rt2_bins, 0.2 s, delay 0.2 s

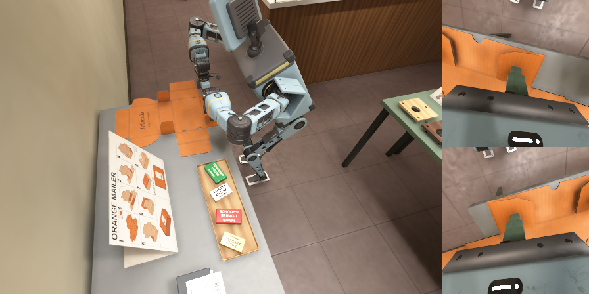R 385 -71 20, -1 18 -98, 0 98 18, 0. L 387 108 21, 0 -17 -98, 1 98 -17, 0. Base. Camera 563 1036 1000, -15 -59 -80, -97 23 1

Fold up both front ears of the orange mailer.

0 129 116 150 127 128 128 255 128 140 150 129 128 128 254 128 128 128
